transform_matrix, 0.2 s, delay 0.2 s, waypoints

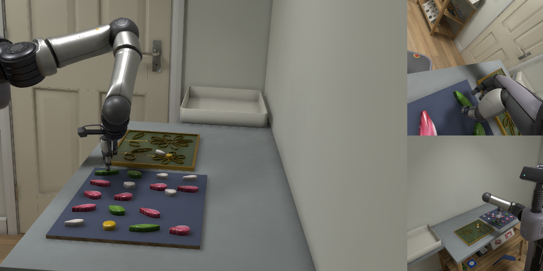R 126 -384 42, 0 0 -100, 74 67 1, 17, tips 12 18 105, 13 60 105, 5 36 62, -8 34 55. Base. Camera -894 -1115 520, 87 38 -30, 42 -91 5
matrix: -0.674 0.738 0.005 0.126 0.738 0.674 0.003 -0.384 -0.001 0.006 -1.000 0.042; gripper: 0.017; thumb: 0.012 0.018 0.105; index: 0.013 0.060 0.105; middle: 0.005 0.036 0.062; ring: -0.008 0.034 0.055
base: 0.000 0.000 0.000

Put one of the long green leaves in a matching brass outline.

matrix: -0.673 0.740 0.002 0.126 0.740 0.673 0.004 -0.384 0.002 0.004 -1.000 0.037; gripper: 0.014; thumb: 0.012 0.022 0.104; index: 0.013 0.058 0.104
